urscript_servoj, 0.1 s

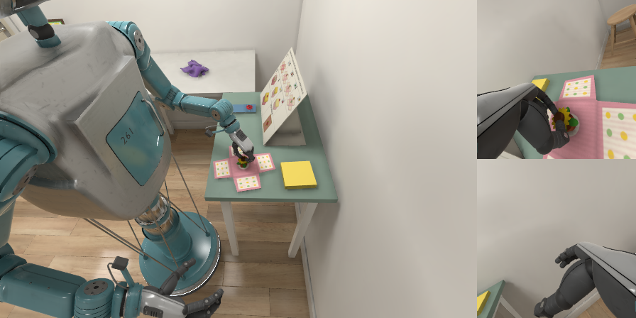R joints -40 14 21 126 71 -23 24, 331 -299 146, 58 70 -42, 77 -64 0, 85, tips 15 -3 124, 21 97 125, 4 97 125. L joints 2 27 -21 114 26 -63 -3, 393 172 40, 0 0 -100, -85 52 0, 8, tips 18 -30 107, 18 -61 109, 6 -44 65. Torso joints 385. Base. Camera 456 -419 715, -10 66 -75, 100 8 -6
servoj([-0.7057, 0.2492, 0.3611, 2.2062, 1.2352, -0.4097, 0.4213]) # right
rq_move(30) # right
set_thumb([0.015, -0.003, 0.124]) # right
set_index([0.021, 0.097, 0.125]) # right
set_middle([0.004, 0.097, 0.125]) # right
servoj([0.0374, 0.4644, -0.3748, 1.9859, 0.4552, -1.1057, -0.0462]) # left
rq_move(235) # left
set_thumb([0.018, -0.030, 0.107]) # left
set_index([0.018, -0.061, 0.109]) # left
set_middle([0.006, -0.044, 0.065]) # left
set_torso([0.385])
set_base([0.000, 0.000, 0.0000])

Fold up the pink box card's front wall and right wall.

rq_move(29) # right
set_middle([0.004, 0.096, 0.125]) # right
servoj([0.0386, 0.4663, -0.3732, 1.9954, 0.4563, -1.1145, -0.0423]) # left
rq_move(255) # left
set_thumb([0.018, -0.033, 0.105]) # left
set_index([0.019, -0.056, 0.106]) # left
set_middle([0.006, -0.044, 0.066]) # left
